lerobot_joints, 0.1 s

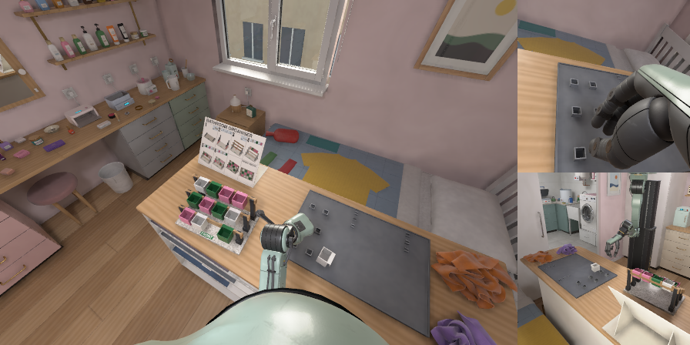R joints -15 -9 130 -25 -86 50, 507 41 195, 19 13 -97, 78 -62 7, 14, tips 19 40 149, 30 72 150, 8 73 150, -13 48 80. Torso joints 803. Base. Camera 105 28 934, 64 24 -73, 35 -94 0
{"j1.pos": -14.8, "j2.pos": -8.7, "j3.pos": 130.4, "j4.pos": -24.9, "j5.pos": -86.2, "j6.pos": 50.4, "grip.pos": 12, "thumb_x.pos": 19.4, "thumb_y.pos": 39.6, "thumb_z.pos": 148.7, "index_x.pos": 30.5, "index_y.pos": 72.2, "index_z.pos": 150.3, "middle_x.pos": 8.5, "middle_y.pos": 73.0, "middle_z.pos": 150.3, "ring_x.pos": -13.3, "ring_y.pos": 48.5, "ring_z.pos": 79.7, "t1.pos": 803.1, "forward.pos": 0.0, "left.pos": 0.0, "turn_left.pos": 0.0}

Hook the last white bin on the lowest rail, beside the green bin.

{"j1.pos": -14.8, "j2.pos": -7.5, "j3.pos": 129.2, "j4.pos": -29.5, "j5.pos": -89.5, "j6.pos": 57.6, "grip.pos": 12, "thumb_x.pos": 19.4, "thumb_y.pos": 39.8, "thumb_z.pos": 148.7, "index_x.pos": 30.5, "index_y.pos": 72.3, "index_z.pos": 150.3, "middle_x.pos": 8.4, "middle_y.pos": 73.1, "middle_z.pos": 150.3, "ring_x.pos": -13.3, "ring_y.pos": 48.5, "ring_z.pos": 79.8, "t1.pos": 803.1, "forward.pos": 0.0, "left.pos": 0.0, "turn_left.pos": 0.0}
